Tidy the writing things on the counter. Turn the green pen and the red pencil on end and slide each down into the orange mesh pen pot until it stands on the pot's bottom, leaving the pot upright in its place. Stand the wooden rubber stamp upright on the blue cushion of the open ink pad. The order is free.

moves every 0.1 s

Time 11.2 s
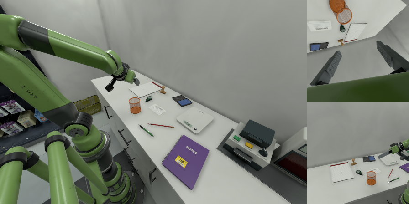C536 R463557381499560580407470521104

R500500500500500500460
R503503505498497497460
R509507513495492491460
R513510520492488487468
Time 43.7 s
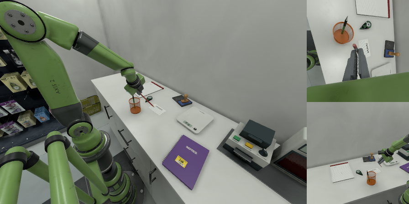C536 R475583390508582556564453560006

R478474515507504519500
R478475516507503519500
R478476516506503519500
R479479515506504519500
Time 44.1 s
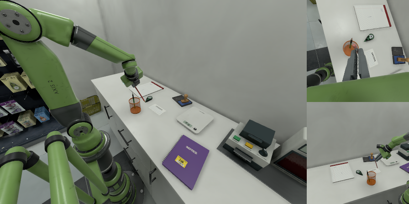C536 R466573396490577563578467553006

R479484515506504519500
R480489514505503519500
R482494513504502518500
R485498510503502515500
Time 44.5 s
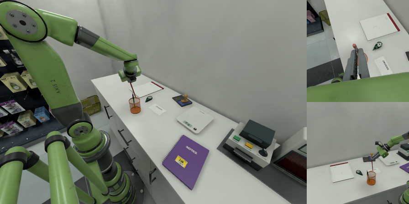C536 R458568402475568569587485547006

R489501507502502511500
R493502504501501507500
R496501502500500504500
hold
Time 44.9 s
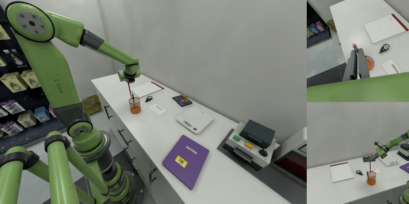C536 R455568404468563570589494546006

hold
hold
R499520500500500499500
R498539500500500498500
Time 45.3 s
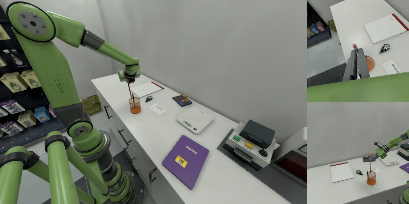C536 R455571404468564570589494546006

R497549500500500498500
R498548500
R499541500499501498500
R499530500
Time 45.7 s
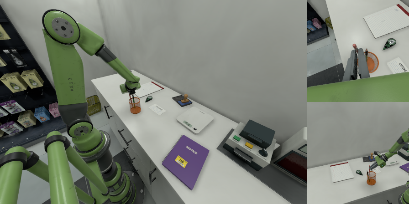C536 R454590404469564570589493545006

R499520500
R499514500500500499500
R500509500
R500505500500500500513
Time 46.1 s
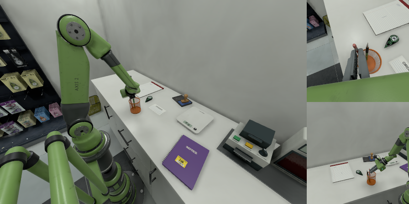C536 R453596404471565570589491545006

R500502500
hold
hold
hold
